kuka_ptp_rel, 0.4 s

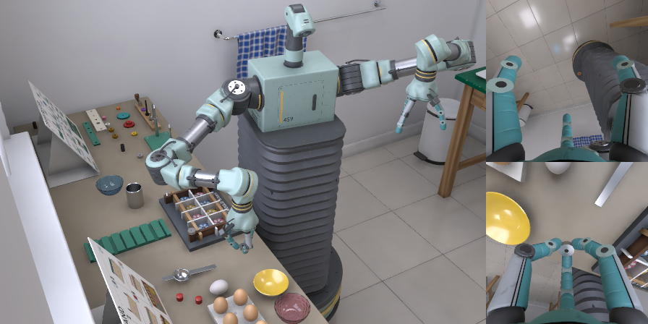R joints 63 56 -62 110 -145 123 0, 454 -320 82, 0 0 -100, -100 -10 0, 20, tips 0 -18 147, 14 8 147, -16 9 147. L joints 125 58 -89 118 -111 138 -58, 357 289 355, 0 0 -100, 34 -94 0, 142, tips 0 82 147, 71 -41 147, -71 -41 147. Torso joints 325. Base. Camera 1590 -662 1200, -79 24 -56, 30 95 -1

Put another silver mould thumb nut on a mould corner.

R: PTP_REL {A1 4.39, A2 -4.85, A3 -4.79, A4 -2.29, A5 1.22, A6 -1.01, A7 -12.01}
R: GRIP(5.2)
L: PTP_REL {A1 0.06, A2 0.02, A3 0.09, A4 0.15, A5 0.07, A6 0.05, A7 0.13}
